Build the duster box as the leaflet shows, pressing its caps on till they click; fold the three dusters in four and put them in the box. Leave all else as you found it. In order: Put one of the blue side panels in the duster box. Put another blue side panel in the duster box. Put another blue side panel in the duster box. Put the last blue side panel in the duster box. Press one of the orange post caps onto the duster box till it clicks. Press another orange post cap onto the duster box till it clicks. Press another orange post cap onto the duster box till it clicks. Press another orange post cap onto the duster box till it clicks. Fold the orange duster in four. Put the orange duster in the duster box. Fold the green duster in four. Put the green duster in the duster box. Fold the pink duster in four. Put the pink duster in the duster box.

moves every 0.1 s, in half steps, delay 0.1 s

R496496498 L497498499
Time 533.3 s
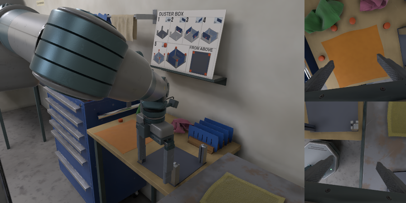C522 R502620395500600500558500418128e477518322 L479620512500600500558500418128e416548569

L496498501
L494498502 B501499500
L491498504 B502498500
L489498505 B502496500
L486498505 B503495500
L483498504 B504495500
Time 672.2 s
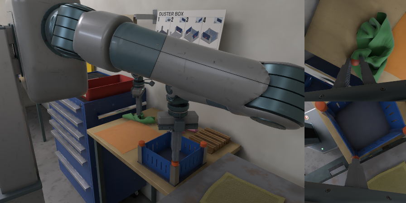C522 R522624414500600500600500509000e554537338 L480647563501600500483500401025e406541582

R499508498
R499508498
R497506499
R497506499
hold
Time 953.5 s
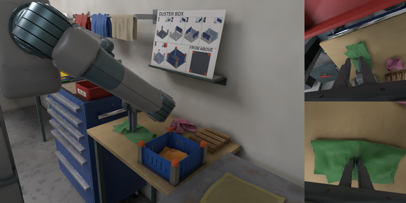C522 R475650513500600500564500423013e506581434 L448605548521591463586500550027e357514592

R499500496500500500511
hold
hold
hold
R499500498500500500510
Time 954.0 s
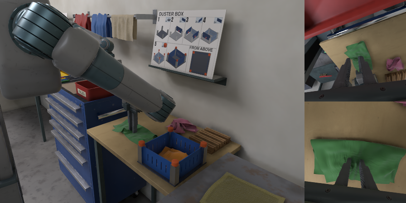C522 R475650513500600500564500423024e506581434 L448605548521591463586500550027e357514592

hold
hold
hold
R499500498500500500510
hold
hold
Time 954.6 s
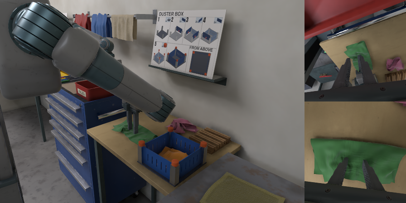C522 R475650513500600500564500423043e506581434 L448605548521591463586500550027e357514592

hold
R501500497502500499511
hold
hold
hold
hold
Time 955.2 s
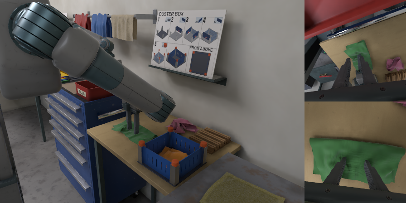C522 R475650513500600500564500423054e506581434 L448605548521591463586500550027e357514592

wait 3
R498502497
R498504497
hold
R499504498500500500490
R501504497500500500490
R501504497500500500490
hold
R499504496500500500493
hold
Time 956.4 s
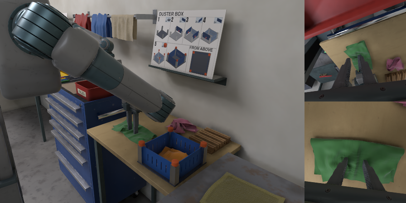C522 R475650513500600500564500423044e506581434 L448605548521591463586500550027e357514592

R499504496500500500494
hold
hold
hold
R501504497500500500490
R501504497500500500490
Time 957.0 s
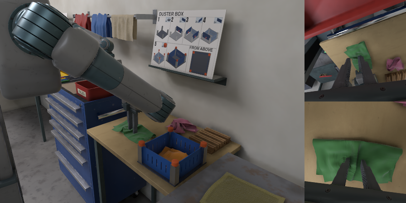C522 R475650513500600500564500423032e506581434 L448605548521591463586500550027e357514592

hold
hold
R501504497500500500490
R501504497500500500490
hold
R499504496500500500503
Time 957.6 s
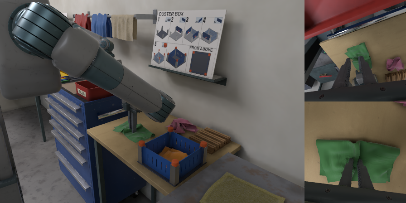C522 R475650514500600500564500423014e506581434 L448605548521591463586500550027e357514592

R499504496500500500493
R499504496500500500492
R502504496499500498495
R502504496499500498495
R502504496500500500495
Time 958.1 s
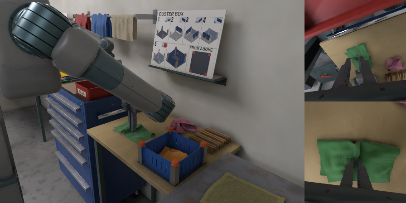C522 R475650514500600500564500423010e506581434 L448605548521591463586500550027e357514592

hold
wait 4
R501502494
R501498494
R502488496
R501480497
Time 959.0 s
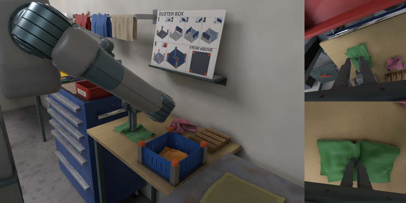C522 R475650513500600500564500423009e506581434 L448605548521591463586500550027e357514592

R501470497
R499464498
R498460497
R498458497
R501458497e512478511
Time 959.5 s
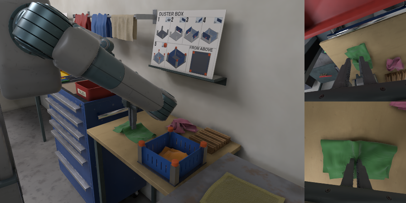C522 R475644513500600500564500423009e507579434 L448605548521591463586500550027e357514592

R501456497
R501454497
R498454497
R499452498
R499450498
